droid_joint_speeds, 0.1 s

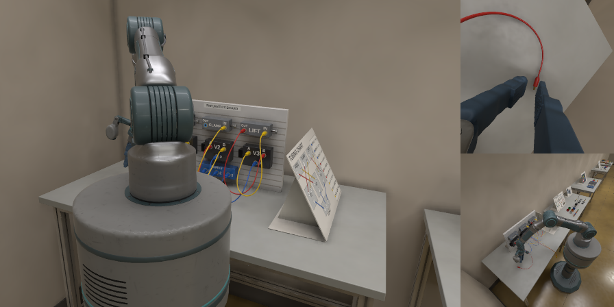R joints -45 60 81 31 35 -2, 455 522 99, -13 29 -95, -35 88 32, 20. Torso joints 314. Base. Camera -542 -455 593, 85 43 -31, 46 -89 3

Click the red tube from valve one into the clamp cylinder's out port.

[-0.07, 0.27, -0.21, 0.05, -0.07, 0.00, 0.78, 0.000, 0.000, 0.000, 0.00]
